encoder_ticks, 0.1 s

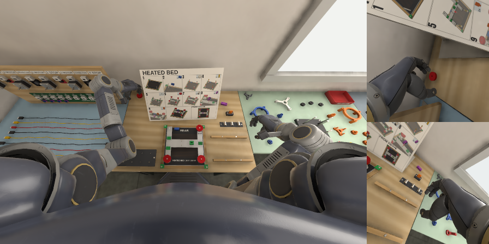R joints 26 -4 22 130 28 -98 -37, 322 -339 153, 1 -1 -100, 100 0 1, 44, tips 15 17 124, 24 76 125, 6 76 125, -10 40 66, -21 39 59. L joints 16 32 6 72 26 -76 -72, 592 307 81, 18 19 -97, -72 70 0, 52, tips 15 -13 124, 23 -80 125, 7 -80 125, -10 -40 66, -22 -39 60. Torso joints 664. Base. Head 0 63. Camera 96 0 685, 45 0 -89, 0 -100 0
2347,2001,2295,3529,2369,938,1631,44,15,17,124,24,76,125,6,76,125,-10,40,66,-21,39,59,2232,2409,2120,2863,2339,1185,1231,52,15,-13,124,23,-80,125,7,-80,125,-10,-40,66,-22,-39,60,664,0,0,2048,2047,2764

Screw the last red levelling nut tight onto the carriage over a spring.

2347,2001,2295,3529,2369,938,1631,44,15,17,124,24,76,125,6,76,125,-10,40,65,-21,39,59,2223,2431,2113,2800,2334,1251,1206,52,15,-13,124,23,-80,125,7,-80,125,-10,-40,67,-21,-39,60,664,0,0,2048,2048,2763
